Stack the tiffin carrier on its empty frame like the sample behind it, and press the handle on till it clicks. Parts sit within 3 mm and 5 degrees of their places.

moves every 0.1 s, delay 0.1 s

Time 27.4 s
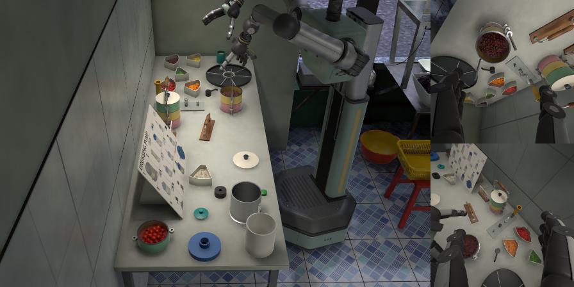C538 R504718753440563452423470556126t500425645i523574647m500574647r477574647e587683849 L524756730466592518433490427126t500576645i523426647m500426646r477426647e572672647

B517529514
B520533516
B523538518
B525542519
B527545521
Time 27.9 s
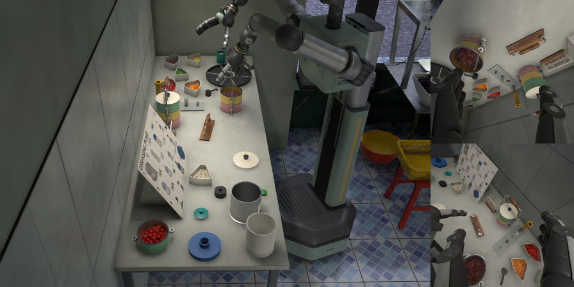C538 R497719721443564448420470551126t500425645i523574647m500574647r477574647e574684823 L518756700465592516437490423126t500576645i523426647m500426646r477426647e572672621

B529549523
B531553524
B531555526
B532556527
B534559528
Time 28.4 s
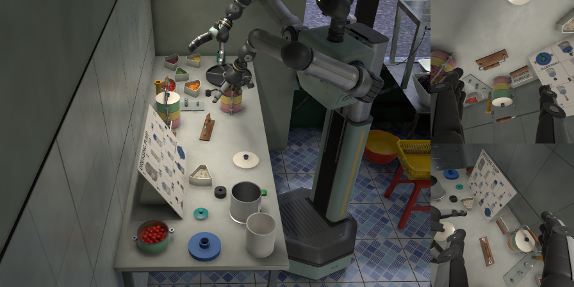C538 R492718674448564443415469543126t500425645i523574647m500574647r477574647e558684783 L514756654463592513445490417126t500576645i523426647m500426646r477426647e575672581

B535561528
B536562529
B536562529
B537562529
B537563529
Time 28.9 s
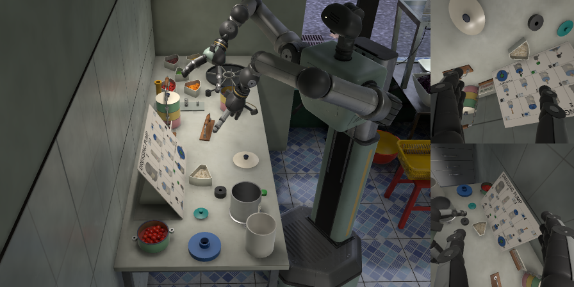C538 R489719618455564437411470534126t500425645i523574647m500574647r477574647e543684734 L514756602463592509454490412126t500576645i523426647m500426646r477426647e583672536

B536562529
B536563529
B534560528
B533558527
B533557527
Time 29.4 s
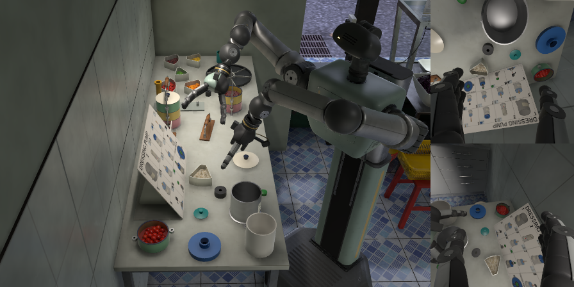C538 R494718564462563433408470524126t500425645i523574647m500574647r477574647e535685684 L521756550462592505464490407126t500576645i523426647m500426646r477426647e596672492

B531553525
B530551525
B528548523
B526545521
B524541519
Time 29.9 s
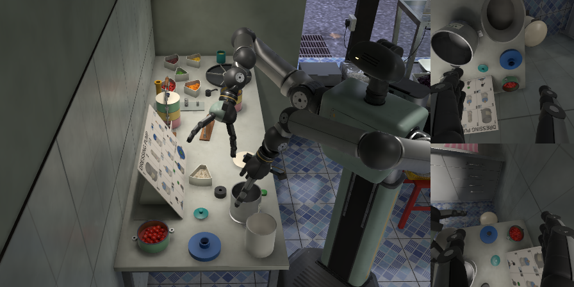C538 R502718519468564430406470515126t500425645i523574647m500574647r477574647e532685643 L530756507461592501473490404126t500576645i523426647m500426646r477426647e610672457

B522537517
B520533516
B516528513
B513523511
B511518508
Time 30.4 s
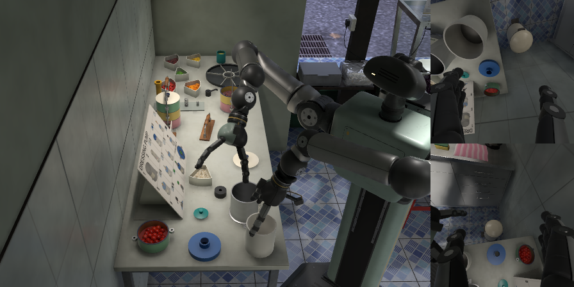C538 R510718491472564428405469510126t500425645i523574647m500574647r477574647e533685617 L538756481461592499478490403126t500576645i523426647m500426646r477426647e621672436

B509513506
B506508504
hold
hold
hold
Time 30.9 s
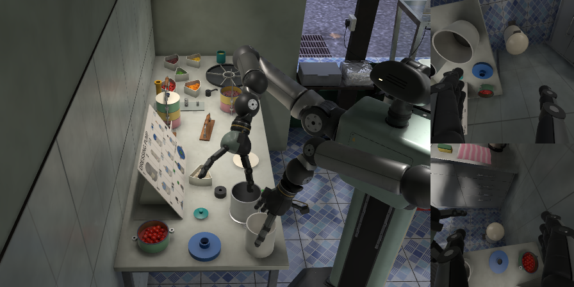C538 R511718485473564428405470509126t500425645i523574647m500574647r477574647e532685611 L540756476461592499480490403126t500576645i523426647m500426646r477426647e623672431

hold
hold
hold
hold
hold
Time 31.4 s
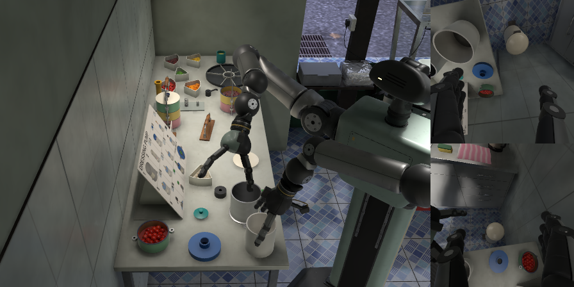C538 R512718485473564428405470509126t500425645i523574647m500574647r477574647e532684611 L540756476461592499480490403126t500576645i523426647m500426646r477426647e623672431

hold
hold
R500502499495501493500 L511499491
R499505498490503484500 L522499481
R497508497487504477500 L531500473
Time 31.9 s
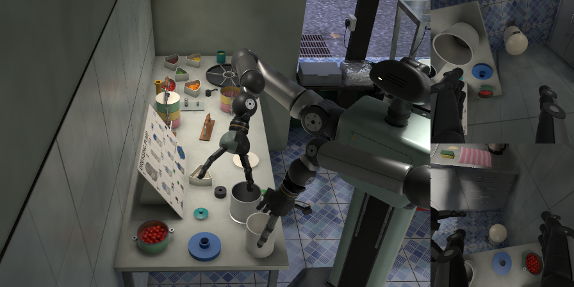C538 R511720485479561423402482512126t500425645i523574647m500574647r477574647e530694612 L544756472461592498480490403126t500576645i523426647m500426646r477426647e627672426

R496510496485504471500e482584492 L537500468
R496511496486504468500e489582486 L540500465
R495513497487503465500e498569487 L542499464
R497511496489502466500 L541499465
R496512497490501465500 L541499464e546503477
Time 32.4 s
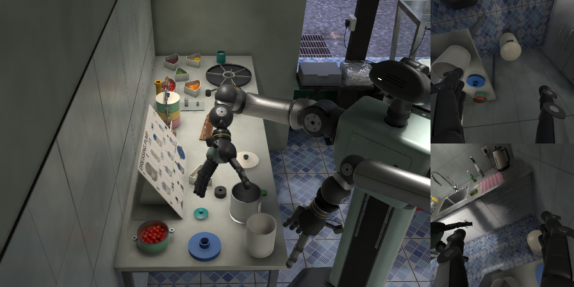C538 R508726483507544411412545516126t500425645i523574647m500574647r477574647e526733606 L565756453461592499480490403126t500576645i523426647m500426646r477426647e650673409

R494512498492499464500 L542500464e550504479
R493514499495498464500 L542499464e551507482
R492513501503503468500 L539499466e549510485
R490514503512509470500 L538500467e548511489
R489514506518512473500 L531500474
